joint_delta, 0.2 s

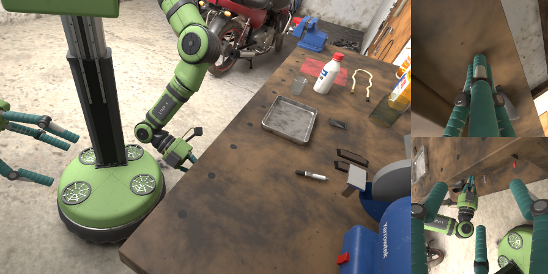R joints 110 14 -146 82 41 30 -91, 562 43 1007, 14 82 -56, 83 -41 -38, 76. L joints 62 26 -138 83 15 -96 69, 471 355 763, 62 71 -33, -22 -25 -94, 2. Torso joints 776. Camera 859 169 1315, -69 27 -68, 24 96 13

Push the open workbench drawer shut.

R498498499496500502501500 L499503505484492508494498
